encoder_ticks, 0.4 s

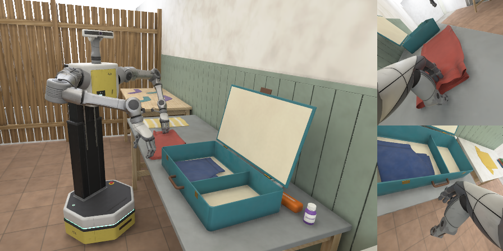R joints 71 62 -78 96 69 -63 55, 710 -302 183, -26 0 -97, 97 0 -26, 79, tips 11 3 134, 25 99 135, 7 98 135, -11 100 132. L joints -10 89 -46 115 -55 3 110, 357 377 22, 6 -5 -100, -76 65 -8, 46, tips 13 -19 134, 25 -82 135, 6 -82 135, -11 -82 131. Torso joints 756. Base. Camera 1449 -1189 685, -46 84 -30, 87 49 5
2852,2757,1164,3145,2833,1330,2675,79,11,3,134,25,99,135,7,98,135,-11,100,132,1938,3055,1529,3353,1423,2081,3296,46,13,-19,134,25,-82,135,6,-82,135,-11,-82,131,756,0,0,2048

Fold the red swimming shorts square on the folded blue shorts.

2852,2757,1164,3144,2833,1330,2675,79,11,3,134,25,98,135,7,99,135,-11,100,132,1943,3045,1521,3344,1421,2081,3292,46,13,-20,134,25,-82,135,7,-82,135,-11,-82,131,756,0,0,2048
